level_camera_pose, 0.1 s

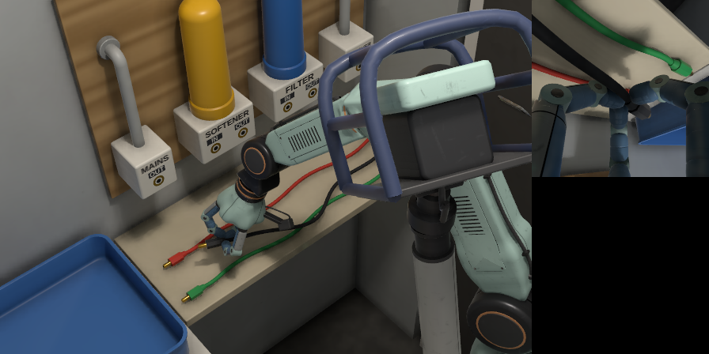R -149 1212 1007, -40 92 0, -67 -29 -68, 4, tips 0 -4 131, 13 10 132, -9 3 130. Camera 1276, -4 72 70, 100 6 0
R463803502460592500433471432004t500500500i500500500m500500500

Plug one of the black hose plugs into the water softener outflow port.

R467799504461592506423471444005t500516487i477484480m518492484
